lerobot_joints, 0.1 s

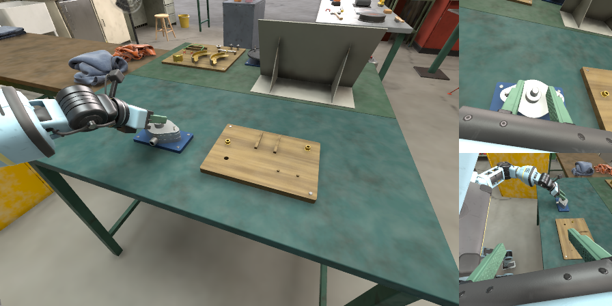R joints 115 48 -21 119 -57 91 -6, 345 -165 397, 14 81 -57, 98 -4 19, 110. L joints 109 65 -83 101 -123 37 35, 668 342 83, 79 -22 -57, -26 -97 1, 40. Torso joints 373. Camera 208 18 420, 72 16 -68, 22 -98 0
{"right_j1.pos": 114.7, "right_j2.pos": 48.2, "right_j3.pos": -20.7, "right_j4.pos": 119.4, "right_j5.pos": -56.6, "right_j6.pos": 90.8, "right_j7.pos": -6.1, "right_grip.pos": 100, "left_j1.pos": 108.8, "left_j2.pos": 65.0, "left_j3.pos": -83.4, "left_j4.pos": 100.7, "left_j5.pos": -122.7, "left_j6.pos": 37.4, "left_j7.pos": 35.0, "left_grip.pos": 36, "t1.pos": 372.9}

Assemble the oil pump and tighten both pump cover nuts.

{"right_j1.pos": 113.9, "right_j2.pos": 48.4, "right_j3.pos": -20.6, "right_j4.pos": 119.7, "right_j5.pos": -56.7, "right_j6.pos": 90.6, "right_j7.pos": -6.4, "right_grip.pos": 100, "left_j1.pos": 111.7, "left_j2.pos": 62.6, "left_j3.pos": -83.4, "left_j4.pos": 102.5, "left_j5.pos": -123.2, "left_j6.pos": 41.7, "left_j7.pos": 37.7, "left_grip.pos": 29, "t1.pos": 375.4}
